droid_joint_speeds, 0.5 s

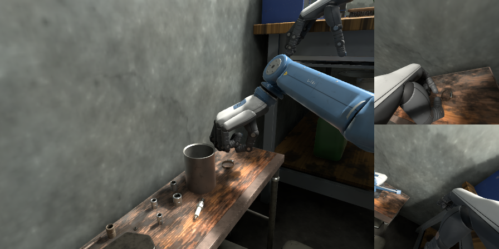R joints 78 55 -90 121 -136 73 -106, 693 -215 807, 0 0 -100, 100 0 0, 136, tips 21 -15 175, 30 148 177, 6 149 178, -18 150 173, -40 147 146. L joints 32 12 -46 79 -8 -86 76, 795 115 535, 2 2 -100, -81 -59 -3, 2, tips 25 -49 154, 26 -84 157, 9 -62 105, -14 -57 94, -30 -55 84. Torso joints 257. Camera 419 692 909, 65 -66 -37, -73 -68 -7

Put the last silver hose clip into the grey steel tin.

[0.00, 0.00, 0.00, 0.00, 0.00, 0.00, 0.00, 0.00, 0.000, 0.000, 0.000, 0.000, 0.000, 0.000, 0.000, 0.000, 0.000, 0.000, 0.000, 0.000, 0.000, 0.000, 0.000, -0.04, -0.04, -0.04, -0.12, -0.13, 0.12, 0.09, 0.98, 0.000, 0.000, 0.000, 0.000, 0.000, 0.000, 0.000, 0.000, 0.000, 0.000, 0.000, 0.000, 0.000, 0.000, 0.000, 0.000]
